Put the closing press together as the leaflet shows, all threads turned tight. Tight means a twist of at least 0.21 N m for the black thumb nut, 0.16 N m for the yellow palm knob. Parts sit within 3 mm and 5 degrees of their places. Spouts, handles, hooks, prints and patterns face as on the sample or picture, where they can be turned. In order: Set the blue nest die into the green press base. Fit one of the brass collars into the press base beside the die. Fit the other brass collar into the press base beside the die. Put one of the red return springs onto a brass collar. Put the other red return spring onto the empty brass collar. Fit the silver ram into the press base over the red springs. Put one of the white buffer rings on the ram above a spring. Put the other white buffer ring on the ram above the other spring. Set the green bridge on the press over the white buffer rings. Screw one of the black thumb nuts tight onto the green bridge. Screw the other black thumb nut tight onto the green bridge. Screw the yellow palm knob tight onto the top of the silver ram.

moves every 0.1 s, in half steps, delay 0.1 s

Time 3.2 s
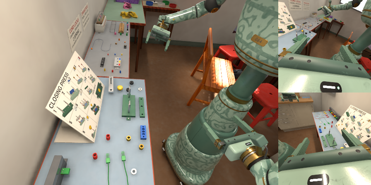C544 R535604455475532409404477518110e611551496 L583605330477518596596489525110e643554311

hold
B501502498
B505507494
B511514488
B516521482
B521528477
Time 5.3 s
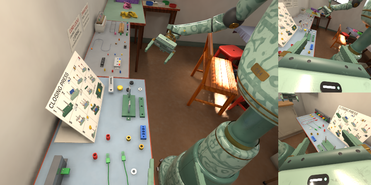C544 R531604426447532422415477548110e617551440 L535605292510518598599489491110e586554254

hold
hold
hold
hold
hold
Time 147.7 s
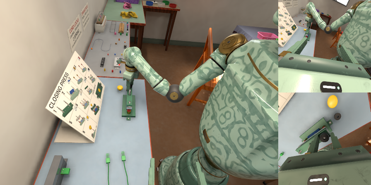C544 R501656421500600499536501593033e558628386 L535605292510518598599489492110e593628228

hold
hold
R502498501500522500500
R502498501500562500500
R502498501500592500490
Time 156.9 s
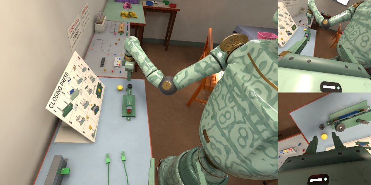C544 R499650436500600500499500400047e547619388 L535605292510518598599489492110e593628228

R499514509500460500500
R499514509500462500500
R500516507500462500500
R500516507500460500500e517520525
R500516507500460500500
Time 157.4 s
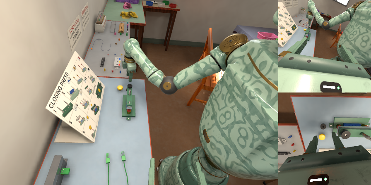C544 R498654438500600500535500406047e551623394 L535605292510518598599489492110e593628228

R501516506500460500500
R500518504499460502500
R500518504499462502500
R500518504500462500500
R501516503500460500500
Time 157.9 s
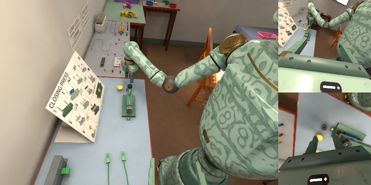C544 R498659440500600500565500424047e554626400 L535605292510518598599489492110e593628227

R502516501500460500500
R501516503499460502500
R501518503499462502500
R502518501500460500500
R502518501500460500500
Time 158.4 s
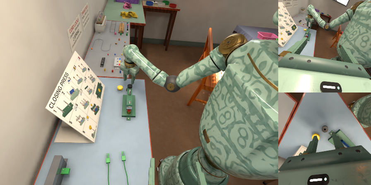C544 R498664440500600500588500453047e559629406 L535605292510518598599489492110e593628227

R500518500500460500500
R500518500500462500500
R500516500499462502500
R502516501499462502500
R502520501500464500500
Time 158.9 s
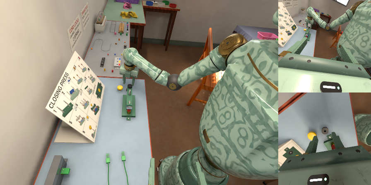C544 R498668440500600500599500487047e563631412 L535605292510518598599489492110e593628227

R500520500500470500500
R500518500500480500500
R501514498500490500500
hold
R502502501
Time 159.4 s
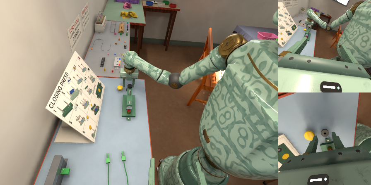C544 R498673440500600500600500503047e565632415 L535605292510518598599489492110e593628227

R500500500499500502500
hold
R500498500
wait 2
R501510498
R502522497
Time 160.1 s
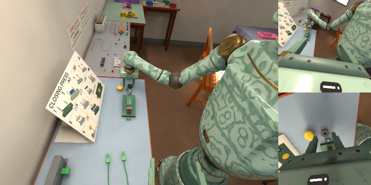C544 R498673440499600499600501503047e565632416 L535605292510518598599489492110e593628228

R504534498500498500500
R503538499
R502530501
R500518500
R500506500500500500500
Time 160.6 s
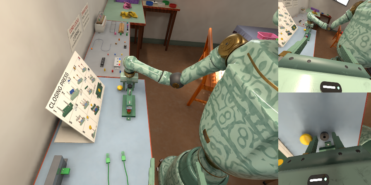C544 R499681440500600499600500504047e568633418 L535605292510518598599489492110e593628227

R500502500
hold
hold
R501498498500500500477
hold
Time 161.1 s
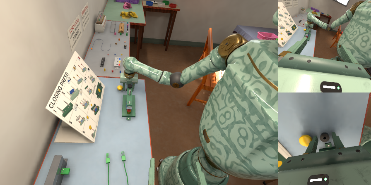C544 R499681440500600499600500504042e568633418 L535605292510518598599489492110e593628228

hold
R502500501
hold
R502500501500500500493
R500500500500500500504
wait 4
Re505496518
Re512490541
Re516484556
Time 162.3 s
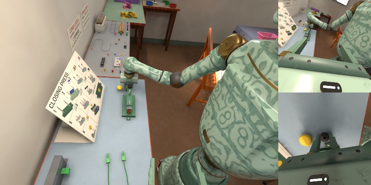C544 R498681439500600500600500504029e569632421 L535605292510518598599489492110e593628228

Re514480559
R500500500e511476560
Re509472560
Re505466555
Re502462552
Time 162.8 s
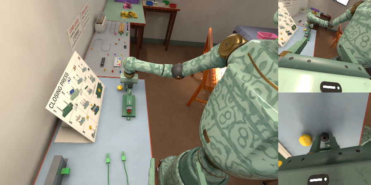C544 R499681440500600500600500504029e571625436 L535605292510518598599489492110e593628228

Re499460549
Re497458546
Re494456539
Re491456532
Re490456530
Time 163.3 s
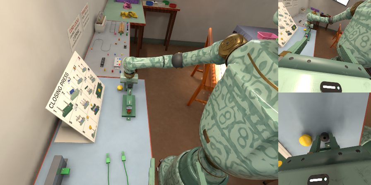C544 R499682440500600500600500504029e570614447 L535605292510518598599490492110e593628228

R500498500e488458526
R500488500e493466522
R500474500
R500460500
R500452500
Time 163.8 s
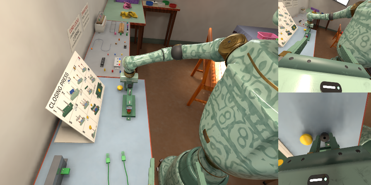C544 R499678440500600500600500504029e569606453 L535605292510518598599489492110e593628228

R501456498500496500500
R501464498500492500500
R500460493500482500500
R499448487498474499500
R501440484500466500500
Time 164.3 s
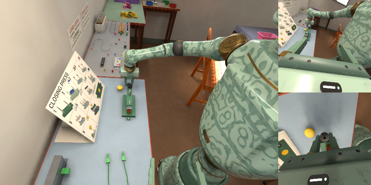C544 R499667439500600500599501513029e569602456 L535605292510518598599489492110e593628228

R501438479500462500500
R504438476500460500500
R503440473498460499500
R504442467498460499500
R507446464498462499500
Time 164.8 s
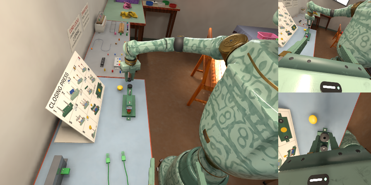C544 R499651433500600499589501546029e568596458 L535605292510518598599489492110e593628228

R509450460500462500500
R509454456500460500500
R511458453500460500500
R512462448500460500500
R512470444500462500500
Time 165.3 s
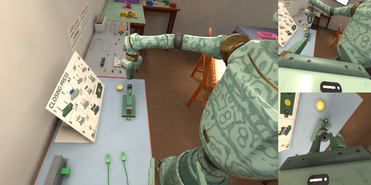C544 R502639422499600499567501574029e565593457 L535605292510518598599489492110e593628228

R512476441500462500500
R510490440500460500500
R508502439498460499500
R506516439500460500500
R505526441500462500500
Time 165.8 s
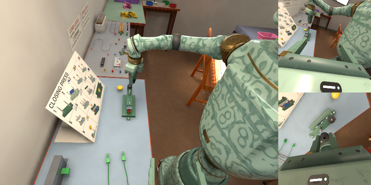C544 R504636406499600499537501593029e559595451 L535605292510518598599489492110e593628228

R504536446500462500500
R504540450500462500500
R503540454500464500500
R502540461500470500500e497540467
R502532475499480502500
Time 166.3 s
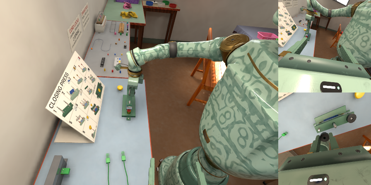C544 R505645393500600500504500600029e556604443 L535605292510518598599489492110e593628228

R502524489499490502500
R502512497500496500500
hold
hold
R500498500
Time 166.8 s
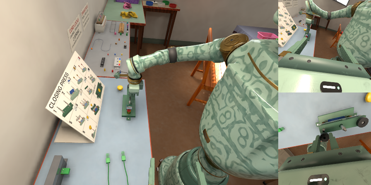C544 R505650390500600500496500600029e557607441 L535605292510518598599489492110e593628228

hold
hold
R497500501
R493502500
R488504500
R486506500
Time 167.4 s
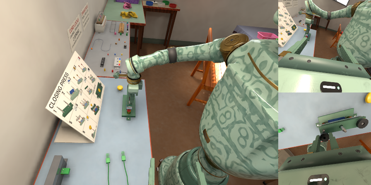C544 R504650390500600500496500600029e556607440 L535605292510518598599489492110e593628228

R487506501
R492508502
R497512501
R500516500
R503514499
